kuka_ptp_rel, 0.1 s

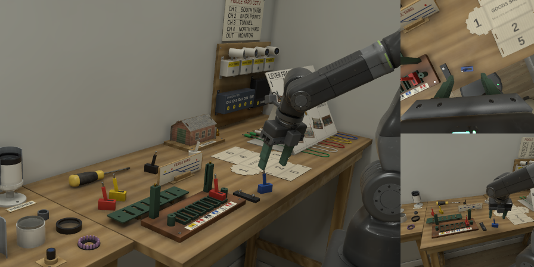R joints -7 0 123 -13 46 49, 345 -63 92, 21 -13 -97, -55 -83 0, 64. Torso joints 376. Base. Camera 104 1080 486, 36 -89 -28, -92 -39 8

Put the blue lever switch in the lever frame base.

PTP_REL {A1 0.00, A2 0.15, A3 0.14, A4 -0.07, A5 -0.28, A6 0.10}
